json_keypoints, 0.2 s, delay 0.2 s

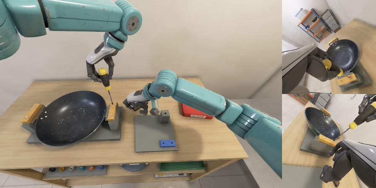R 459 2 142, 0 0 -100, 48 88 0, 23, tips 16 21 106, 17 73 108, 6 44 74. L 512 122 302, 0 0 -100, 22 -98 0, 23, tips 16 -26 124, 24 -64 126, 6 -63 125. Base. Head -3 46. Camera 145 -4 577, 70 -4 -72, -5 -100 0
{"right": {"points": [459.2, 2.6, 262.1, 448.6, -16.4, 142.2, 469.2, 21.3, 142.1], "thumb": [16.3, 20.6, 106.3], "index": [16.8, 73.3, 108.1], "middle": [6.5, 43.7, 74.1]}, "left": {"points": [511.6, 121.8, 421.8, 516.4, 101.0, 301.8, 507.1, 142.7, 301.8], "thumb": [15.6, -25.8, 124.5], "index": [24.3, -64.2, 125.9], "middle": [5.7, -62.8, 125.3]}, "base": [0.0, 0.0, 0.000], "head": [-0.051, 0.798]}

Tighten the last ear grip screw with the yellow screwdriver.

{"right": {"points": [459.1, 2.7, 262.3, 448.5, -16.3, 142.3, 469.2, 21.3, 142.2], "thumb": [16.2, 20.5, 106.3], "index": [17.1, 73.7, 108.1], "middle": [6.5, 43.7, 74.3]}, "left": {"points": [513.9, 123.2, 413.5, 514.0, 109.3, 293.5, 514.0, 137.0, 293.5], "thumb": [17.8, -46.6, 118.5], "index": [22.6, -52.2, 121.8], "middle": [5.5, -55.7, 122.4]}, "base": [0.0, 0.1, 0.000]}
